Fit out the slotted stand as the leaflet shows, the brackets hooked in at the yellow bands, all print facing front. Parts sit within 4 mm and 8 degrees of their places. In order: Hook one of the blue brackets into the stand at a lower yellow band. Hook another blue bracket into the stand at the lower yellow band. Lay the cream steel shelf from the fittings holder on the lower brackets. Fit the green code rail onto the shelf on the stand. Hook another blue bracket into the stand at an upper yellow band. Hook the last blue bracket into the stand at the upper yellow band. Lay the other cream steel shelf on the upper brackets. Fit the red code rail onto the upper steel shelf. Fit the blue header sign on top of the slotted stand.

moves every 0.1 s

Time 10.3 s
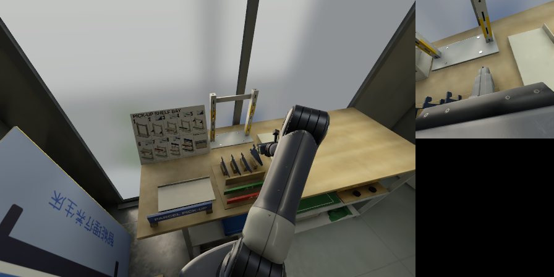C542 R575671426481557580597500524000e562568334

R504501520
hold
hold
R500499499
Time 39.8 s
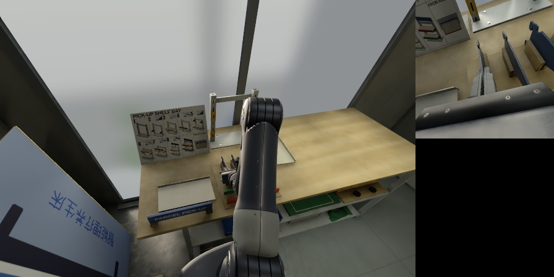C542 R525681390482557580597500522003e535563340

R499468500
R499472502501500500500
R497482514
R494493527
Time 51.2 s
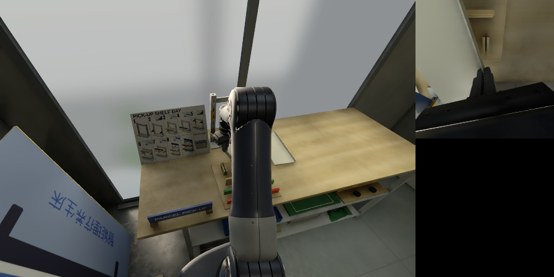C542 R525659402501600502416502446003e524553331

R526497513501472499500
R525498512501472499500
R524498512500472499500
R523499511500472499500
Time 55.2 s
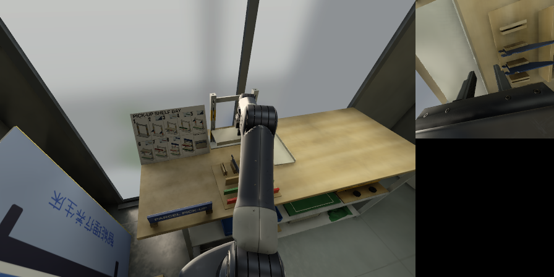C542 R548660425501600501522501402038e536574347

R504496456498500501500
R504500450
R504502449499500500500
R504503448
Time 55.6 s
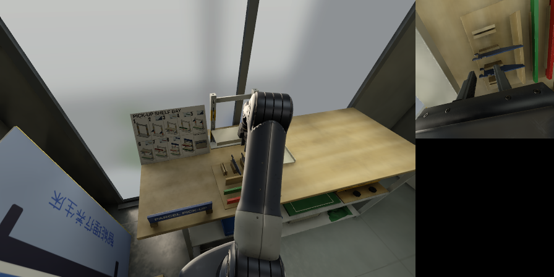C542 R550661404500600499522499402038e537558335

R504504449
R504504449
R504504449
R504504449500500499500
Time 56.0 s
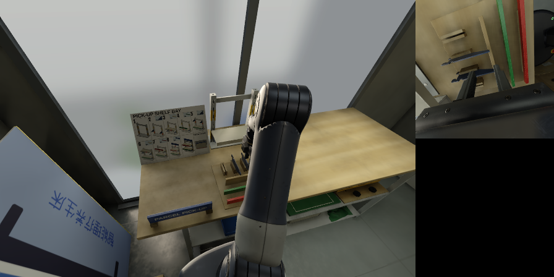C542 R551663382500600499522499403038e537548323

R504504451
R503503461501500500500
R502503471
R501501484
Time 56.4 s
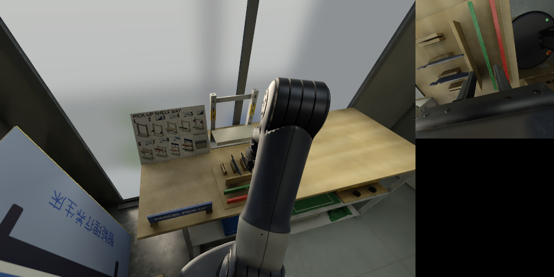C542 R552664367501600501522501403038e537541314

R501500495
hold
hold
hold
hold
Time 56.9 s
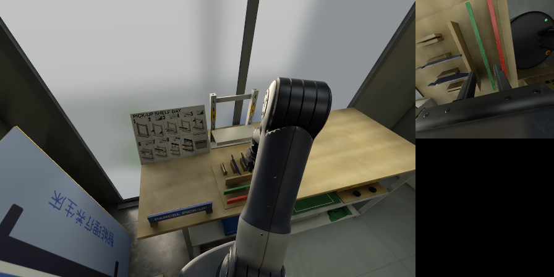C542 R552664366501600500522500403038e537541313

hold
R499500501
hold
hold
hold
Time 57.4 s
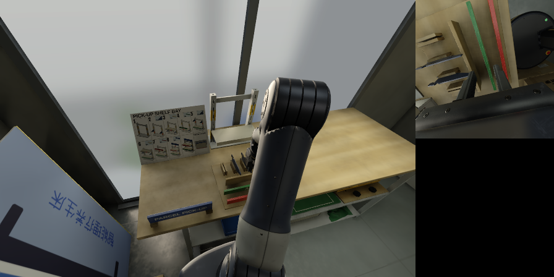C542 R552664367501600500522500403038e537541314

R501513499
R502527499
R502536500
R502538500
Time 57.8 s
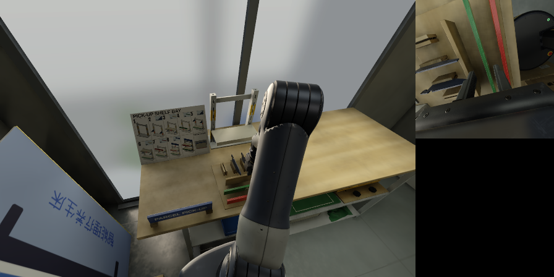C542 R553674367501600500522500403038e539546321

R502536500
R501529500
R500523499
R500517499
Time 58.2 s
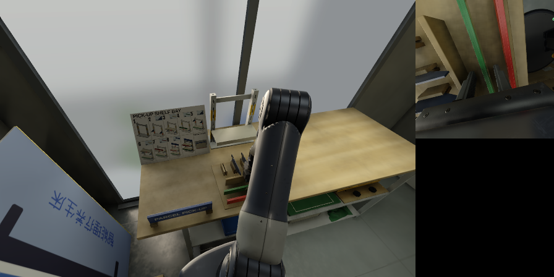C542 R553688366501600500523500403038e542554330

R500510500
hold
R500499499
hold
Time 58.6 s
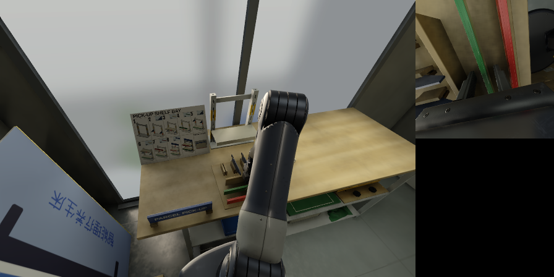C542 R553691367501600500523500403038e543556332

hold
hold
R500500500500500499462
hold
R500499499
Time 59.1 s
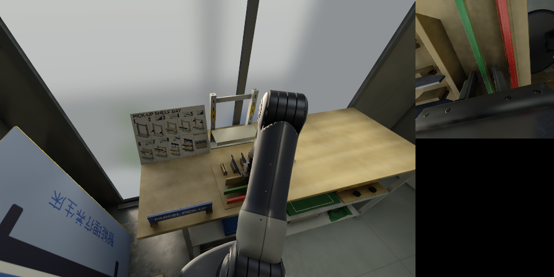C542 R553691367501600500523500403028e543556332

hold
hold
hold
hold
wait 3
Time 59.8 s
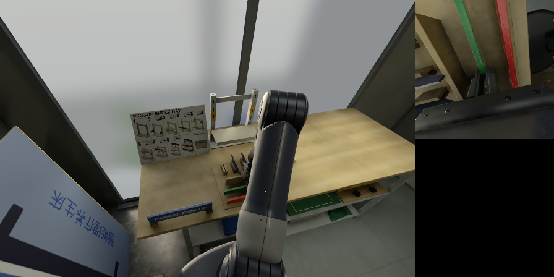C542 R553691366502600500523500403009e543556331

R500486500
R500473500
R499467502
R499467507
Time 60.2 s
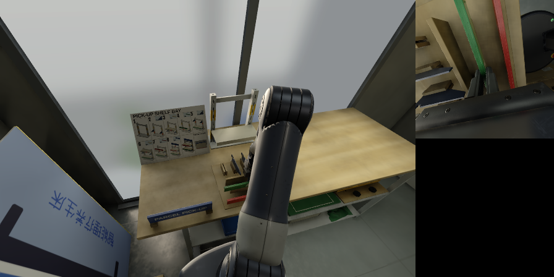C542 R553682367502600501522500403009e541550326

R498467521499500501500
R498470534498501501500
R497475542
R497481546
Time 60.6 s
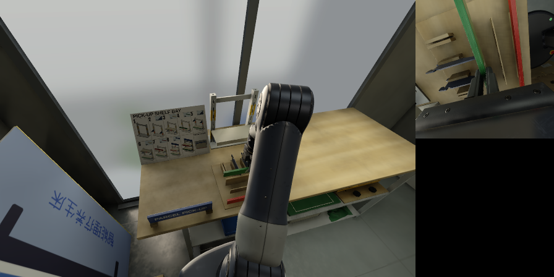C542 R552668380501600498522498402009e538549324

R497485549
R497488551501499500500
R497491551
R497492550502500500500
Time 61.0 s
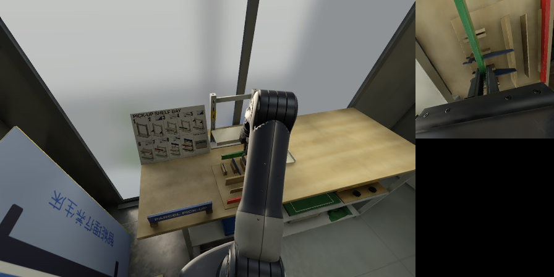C542 R551663403501600499522498403009e537557334

R496494549
R495497547502500499500
R495501538
R495503526502500500500
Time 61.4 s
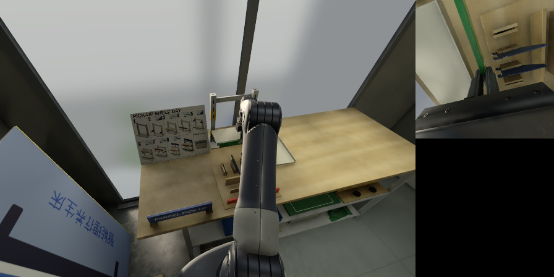C542 R550662422502600500522500402009e537571345

R497502513
hold
hold
hold
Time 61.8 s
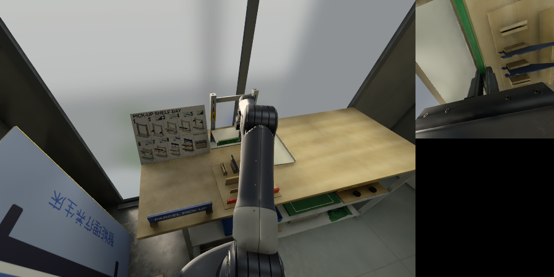C542 R549663426502600502522501402009e536574347

hold
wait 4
R499499505499500500500
R498501511
R498503510
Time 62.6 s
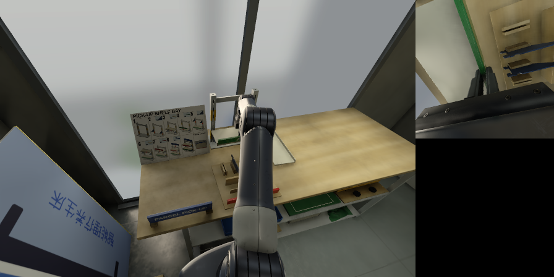C542 R548663429502600500522500402009e536577349

R499504506
R499506502
R500509499
R500510499
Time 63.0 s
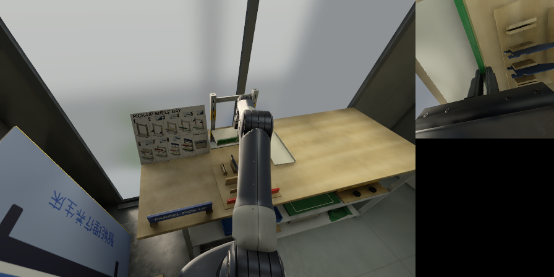C542 R548666430502600501522500402009e536581350

R501508498501500500500
R500504498
hold
hold
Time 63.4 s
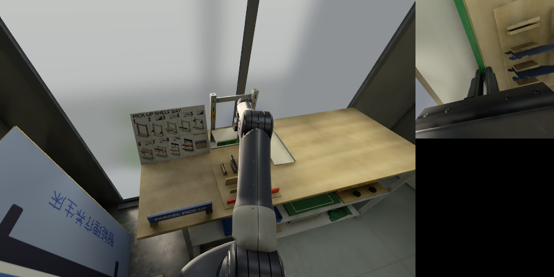C542 R548669430502600501522501402009e536581350

R500499499500500500515
hold
hold
hold
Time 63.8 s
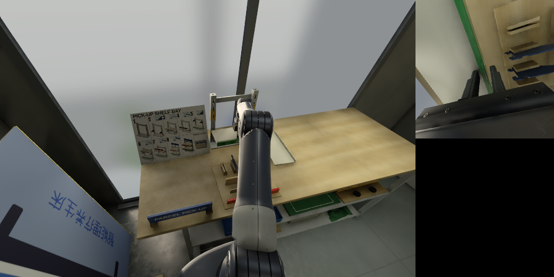C542 R548669430502600501522501402024e536581350

hold
hold
hold
hold
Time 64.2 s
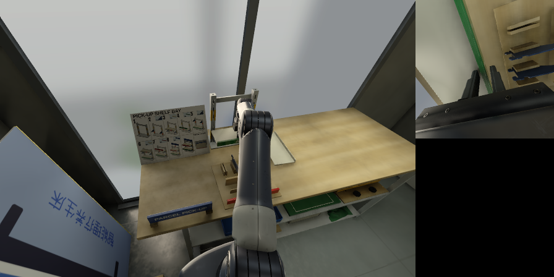C542 R548669430502600501522501402024e536581350

hold
hold
hold
R500486499
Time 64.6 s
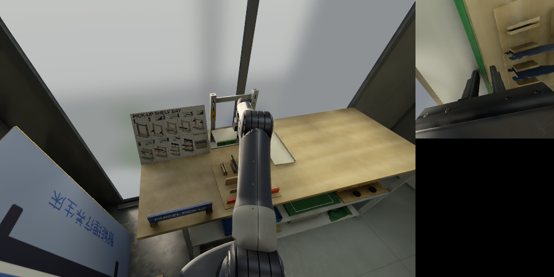C542 R548669430502600501522501402024e536581350

R499474498500500499500
R493475493500498494500
R485484486500496488500
R474491477501493482500
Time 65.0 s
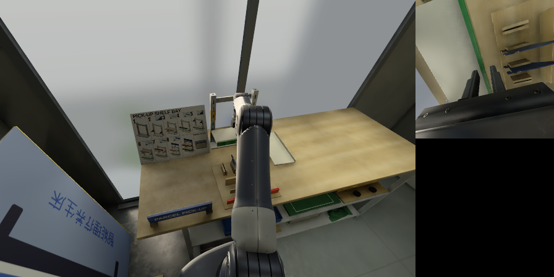C542 R545660427511599501525499403024e531573347

R467496470503491477500
R464500467505490477500
R464502467505489479500
R464503467505488481500
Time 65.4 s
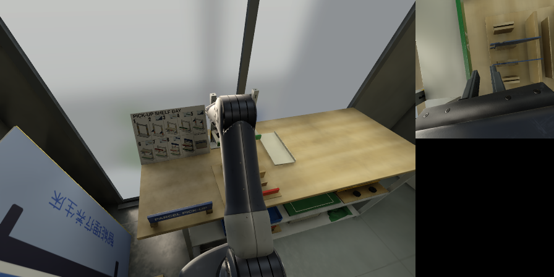C542 R529659415542590511538494408024e515561338

R463503466506487482500
R463503466508486483500
R465503468508486484500
R470502473507488487500
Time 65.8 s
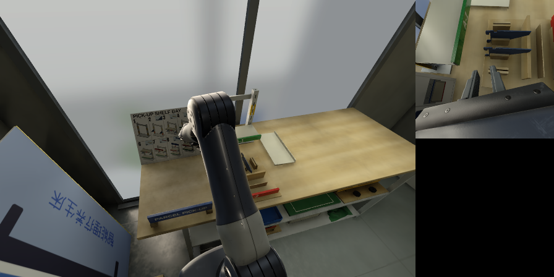C542 R512661401559574531555491417024e500556329

R479501481505491491500
R489501489503494496500
R497500496501498499500
hold
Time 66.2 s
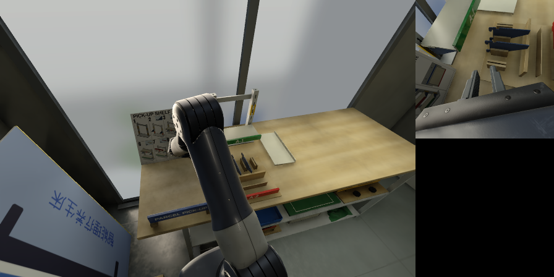C542 R506662395562567541562491422024e494555326

hold
hold
hold
R502500500
hold
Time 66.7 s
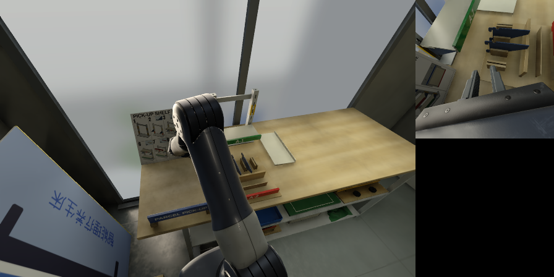C542 R506662396562567540561490422024e495556326

hold
hold
B500498500
B499492500
B498482500
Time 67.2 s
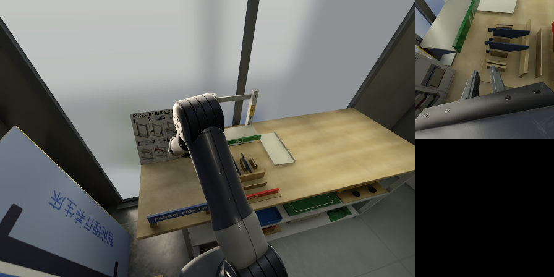C542 R507662396562567540561490421024e495556326

B497473500
B496465500
B495457500
B494449500
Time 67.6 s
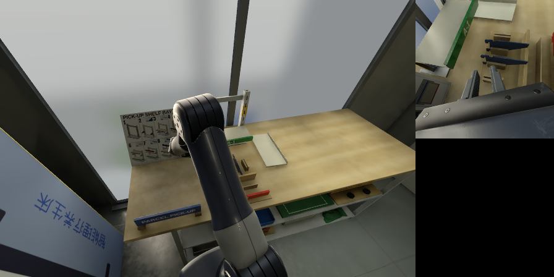C542 R507662396562567540561490421024e495555326

B494444500
B494440500
B493436500
B492433500
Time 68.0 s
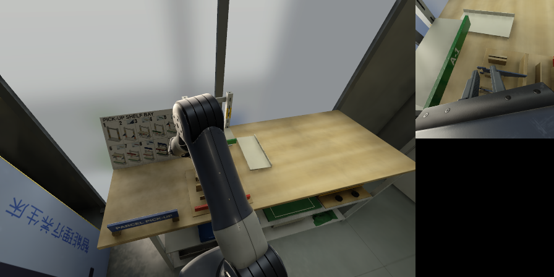C542 R507662396562567540561490422024e495556326

B492433500
B493433500
B493433500
B493436500
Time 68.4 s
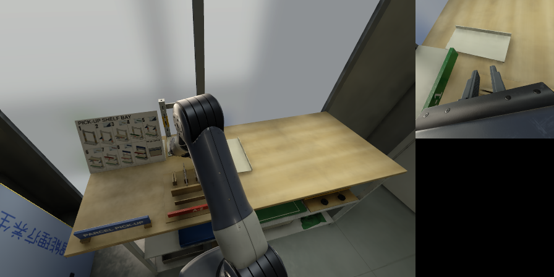C542 R506662396562567540561490422024e494556326

B493440500
B493445500
B494451500
B496459500
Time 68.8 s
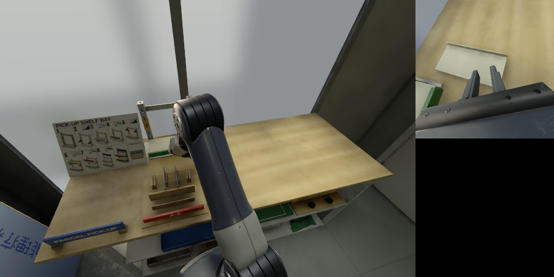C542 R506662396562567540561490422024e494556326

B497467500
B497475500
B498484500
hold
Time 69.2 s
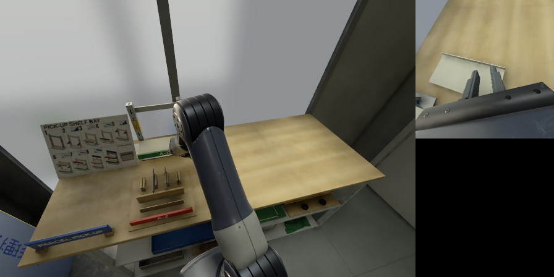C542 R506662396562567540561490422024e494556326

hold
hold
hold
hold
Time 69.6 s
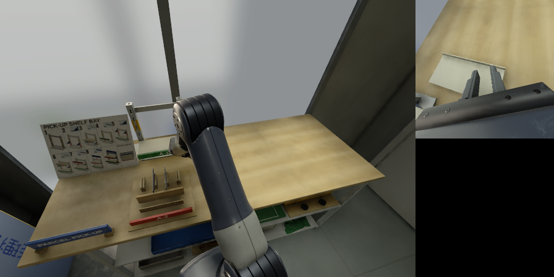C542 R506662396562567540561490422024e495556326

R488501493501494500500
R473502487503488500500
R462502482504484500500
R458503481504481500500
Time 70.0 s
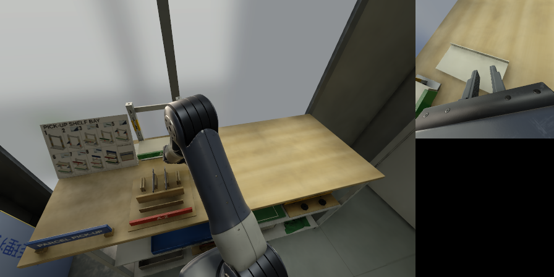C542 R496663391555565552572493431024e490554322

R456503480505480500500
R456503479504480501500
R455504478504480501500
R456504479504480501500
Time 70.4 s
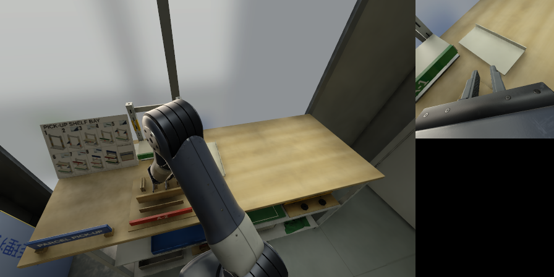C542 R476664383536561570590497456024e482553314

R455504479503480502500
R455503478503480502500
R455504477503479502500
R456505477503479502500
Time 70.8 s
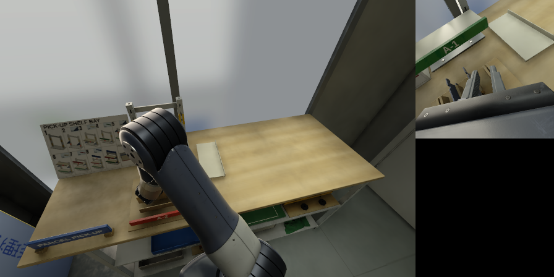C542 R455666373511558581599500486024e474554307

R456508476502479502500
R459511476501479501500
R469513481501482500500
R480513487500487499500
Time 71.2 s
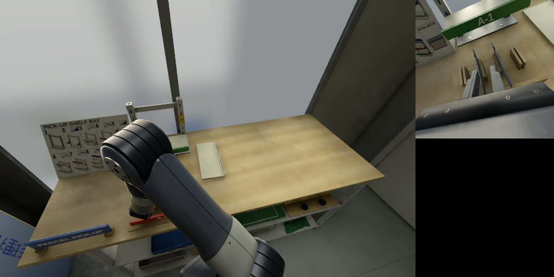C542 R437671363486556582599501516024e468557303

R491509493500493499500
R498502498
hold
hold
hold
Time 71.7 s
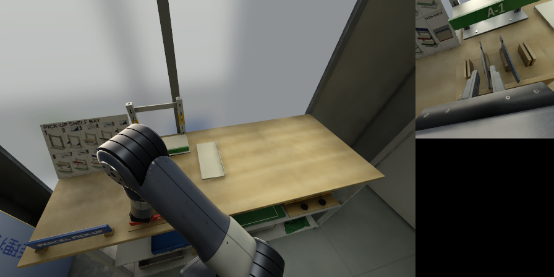C542 R434673362482556581598500522024e466559303

hold
R501499501
hold
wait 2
R500507507
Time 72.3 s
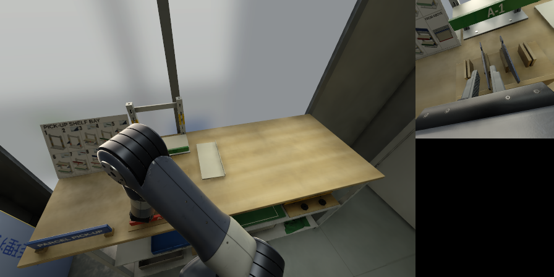C542 R434674362482556581598500522024e466559303

R498514513
R497517515
R498516513
R499513511
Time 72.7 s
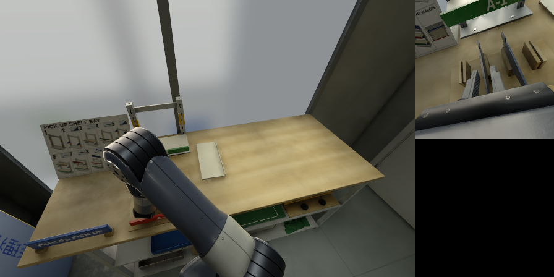C542 R433681368482556581598500522024e463566308

R500509508
R500504504
hold
hold
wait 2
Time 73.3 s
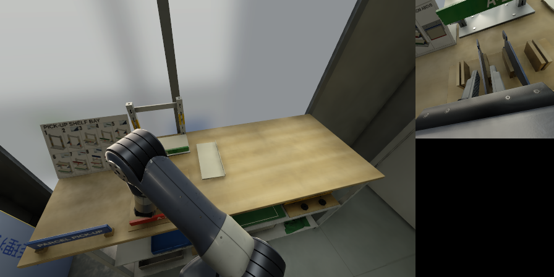C542 R433683370482556581598500522024e462569310

R501499500500500500476
hold
hold
hold
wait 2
